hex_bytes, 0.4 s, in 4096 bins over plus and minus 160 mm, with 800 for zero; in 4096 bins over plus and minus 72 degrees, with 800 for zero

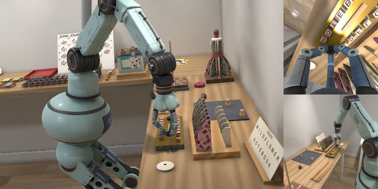R 37 543 1191, 0 100 1, 100 0 1, 19, tips 0 -17 147, 15 9 147, -15 9 147. Base. Camera 604, -4 31 95, 99 11 0

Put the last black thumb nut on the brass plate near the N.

7CA7EE8457FE8077E3F7C800800800800800800800800800800800800
